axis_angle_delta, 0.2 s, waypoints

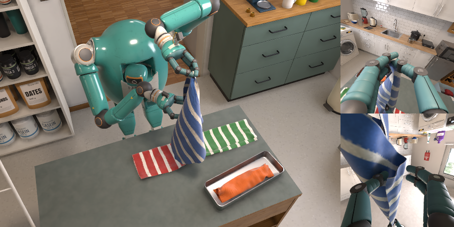R 516 105 1158, 83 56 -1, -56 83 0, 37, tips 0 -27 145, 12 27 147, -12 27 147. L 564 88 1412, 93 25 -27, 30 -94 15, 0, tips 0 -5 142, 12 -5 149, -12 -6 148. Base. Camera 1264 -240 2101, -62 22 -76, 34 94 -1

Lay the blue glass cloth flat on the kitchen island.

right position: 0.0 -0.3 0.1; rotation: -0.04 0.17 0.98 4.1; gripper: 3.8; thumb: 0.0 -0.1 0.0; index: 0.0 0.0 0.0; middle: 0.0 0.0 0.0
left position: 0.0 0.0 0.0; rotation: 0.48 -0.23 0.84 0.1; thumb: 0.0 -1.8 -1.2; index: 0.0 2.5 -1.5; middle: 0.0 2.1 -1.2
